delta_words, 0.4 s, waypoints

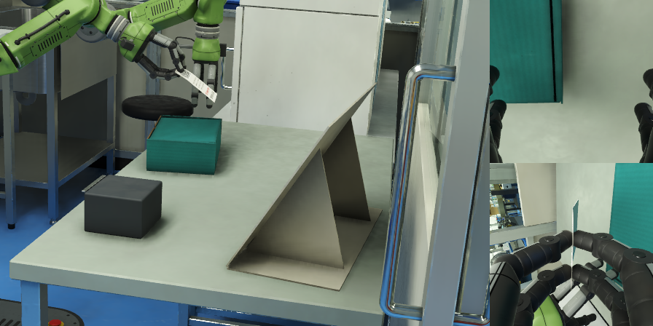R -135 320 1813, 86 50 -3, -50 86 2, 0, tips 19 -4 146, 18 8 145, -18 6 146, -18 -6 146. L -78 411 1964, 0 100 5, 4 -5 100, 126, tips 19 74 147, 18 -74 146, -18 -74 147, -18 74 147. Base. Camera 1342, 2 29 96, 100 -6 0

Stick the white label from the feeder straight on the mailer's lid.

R left 8 down 69 away 1 tipaway 0t500507497i500491496m500488494r500514493 L right 0i500500500m500500500r500500500 B500500500
